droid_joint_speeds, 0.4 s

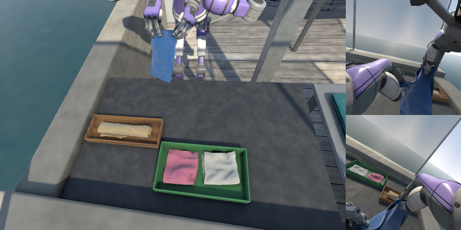R joints 133 33 -79 104 56 -95 78, 588 -85 1153, 25 0 -97, 95 -20 24, 0, tips 13 41 125, 26 48 125, 2 51 127, -13 47 122. L joints 107 36 -68 131 25 -84 120, 528 -19 1112, 45 -64 -63, -89 -37 -26, 1, tips 16 -42 122, 21 -58 124, 4 -58 124, -12 -56 122. Torso joints 395. Base. Camera 1305 132 1647, -51 -16 -85, -13 99 -11

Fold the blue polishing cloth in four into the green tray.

[0.00, 0.00, 0.00, 0.00, 0.00, 0.00, 0.00, 1.00, 0.000, 0.000, 0.000, 0.000, 0.000, 0.000, 0.000, 0.000, 0.000, 0.000, 0.000, 0.000, 0.00, 0.00, 0.00, 0.00, 0.00, 0.00, 0.00, 1.00, -0.001, -0.003, 0.000, 0.001, 0.003, -0.001, 0.000, 0.002, -0.002, 0.000, 0.004, 0.000, 0.000, 0.000, 0.000, 0.000]
